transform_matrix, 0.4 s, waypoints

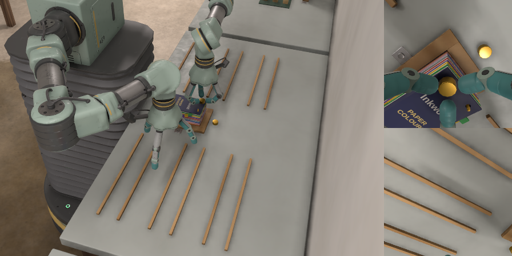R 400 -292 120, 0 1 -100, 1 100 1, 142, tips 0 -82 147, 71 41 147, -71 41 147. L 433 -21 71, -1 0 -100, 99 -12 0, 24, tips 0 20 132, 17 -10 132, -18 -10 133. Base. Camera 690 -1065 968, -19 70 -69, 96 29 2
right matrix: -1.000 0.013 -0.001 0.400 0.013 1.000 0.006 -0.292 0.001 0.006 -1.000 0.120; gripper: 0.142; thumb: 0.000 -0.082 0.147; index: 0.071 0.041 0.147; middle: -0.071 0.041 0.147
left matrix: 0.122 0.993 -0.005 0.433 0.993 -0.122 -0.004 -0.021 -0.004 -0.005 -1.000 0.071; gripper: 0.024; thumb: 0.000 0.020 0.132; index: 0.017 -0.010 0.132; middle: -0.018 -0.010 0.133
base: 0.000 0.000 0.000

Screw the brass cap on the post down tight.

right matrix: -1.000 0.013 -0.001 0.400 0.013 1.000 0.006 -0.292 0.002 0.006 -1.000 0.120
left matrix: -0.824 0.566 -0.006 0.433 0.566 0.824 0.001 -0.021 0.005 -0.002 -1.000 0.071; middle: -0.018 -0.010 0.132
